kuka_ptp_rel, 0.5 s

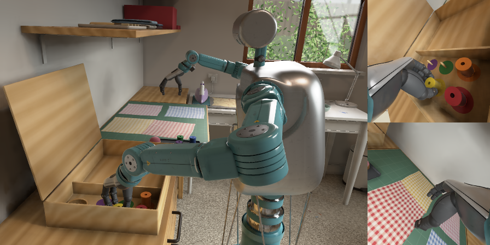R joints 72 82 -48 103 85 -67 7, 513 -437 193, 0 0 -100, 97 22 0, 73, tips 15 3 125, 21 91 125, 4 91 125. L joints 72 90 -80 114 80 -36 2, 455 398 44, 0 0 -100, -91 41 0, 24, tips 15 -27 124, 24 -66 126, 6 -66 125. Torso joints 239. Base. Camera 162 1010 532, 18 -93 -32, -98 -20 4

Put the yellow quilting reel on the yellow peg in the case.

R: GRIP(72.9)
L: GRIP(40.3)
L: SET_thumb({thumb_x -0.7, thumb_y 12.4, thumb_z 0.8})
L: SET_index({index_x 0.5, index_y -10.9, index_z 0.6})
L: SET_middle({middle_x 0.0, middle_y -9.7, middle_z 0.4})
